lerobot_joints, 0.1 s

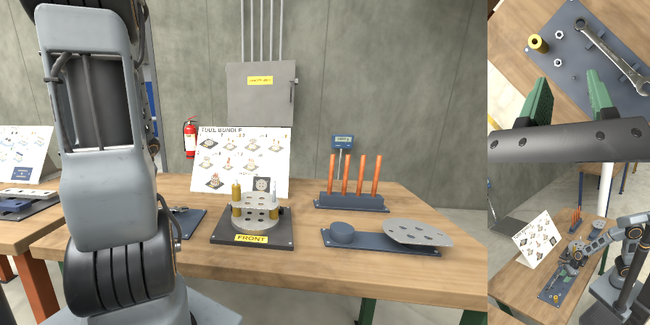R joints -49 -2 137 55 18 106, 281 330 141, 17 58 -80, 96 -27 0, 44. Torso joints 484. Base. Camera -77 -261 392, 83 49 -28, 50 -86 -1
{"j1.pos": -49.3, "j2.pos": -2.0, "j3.pos": 136.7, "j4.pos": 54.8, "j5.pos": 18.0, "j6.pos": 106.4, "grip.pos": 47, "t1.pos": 483.9, "forward.pos": 0.0, "left.pos": 0.0, "turn_left.pos": 0.0}

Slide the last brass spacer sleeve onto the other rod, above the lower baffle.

{"j1.pos": -54.9, "j2.pos": 6.2, "j3.pos": 132.3, "j4.pos": 69.3, "j5.pos": 17.0, "j6.pos": 90.5, "grip.pos": 47, "t1.pos": 483.9, "forward.pos": 0.1, "left.pos": 0.0, "turn_left.pos": 0.0}
